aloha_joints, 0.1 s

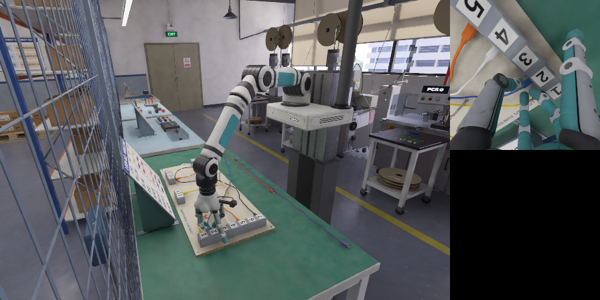R joints -25 75 62 0 43 32, 658 275 851, 0 0 -100, 99 -13 0, 14, tips 0 -15 145, 99 -32 141, 8 13 145, -10 11 145, -89 -29 145. Torso joints 856. Base. Camera 883 987 1443, -36 -86 -36, -92 40 -4
[-0.430, 1.316, 1.077, 0.003, 0.746, 0.560, 0.09, 0.000, -0.015, 0.145, 0.099, -0.032, 0.141, 0.008, 0.013, 0.145, -0.010, 0.011, 0.145, -0.089, -0.029, 0.145, 0.856, 0.000, 0.000, 0.000]

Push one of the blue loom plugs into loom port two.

[-0.414, 1.212, 1.194, 0.003, 0.734, 0.543, 0.10, 0.000, -0.016, 0.145, 0.101, -0.034, 0.139, 0.010, 0.013, 0.145, -0.010, 0.012, 0.145, -0.095, -0.031, 0.142, 0.856, 0.000, 0.000, 0.000]
